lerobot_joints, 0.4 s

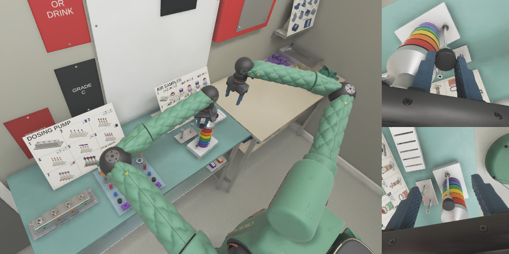R joints 137 66 -122 115 -70 93 133, 645 -408 327, 0 0 -100, -100 -2 0, 70. L joints 94 10 -80 101 95 -99 -123, 645 -197 247, 1 0 -100, 57 83 0, 28. Torso joints 630. Base. Camera 130 460 1152, 44 -49 -75, -64 -76 12
{"right_j1.pos": 137.2, "right_j2.pos": 66.2, "right_j3.pos": -122.0, "right_j4.pos": 115.1, "right_j5.pos": -69.7, "right_j6.pos": 93.4, "right_j7.pos": 133.2, "right_grip.pos": 64, "left_j1.pos": 94.4, "left_j2.pos": 10.1, "left_j3.pos": -80.4, "left_j4.pos": 100.6, "left_j5.pos": 95.4, "left_j6.pos": -99.1, "left_j7.pos": -123.1, "left_grip.pos": 25, "t1.pos": 629.9, "forward.pos": 0.0, "left.pos": 0.0, "turn_left.pos": 0.0}

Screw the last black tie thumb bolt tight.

{"right_j1.pos": 137.2, "right_j2.pos": 66.2, "right_j3.pos": -122.0, "right_j4.pos": 115.0, "right_j5.pos": -69.7, "right_j6.pos": 93.4, "right_j7.pos": 133.2, "right_grip.pos": 64, "left_j1.pos": 93.7, "left_j2.pos": 10.0, "left_j3.pos": -79.7, "left_j4.pos": 100.5, "left_j5.pos": 95.2, "left_j6.pos": -99.9, "left_j7.pos": -138.1, "left_grip.pos": 17, "t1.pos": 629.9, "forward.pos": 0.0, "left.pos": 0.0, "turn_left.pos": 0.0}
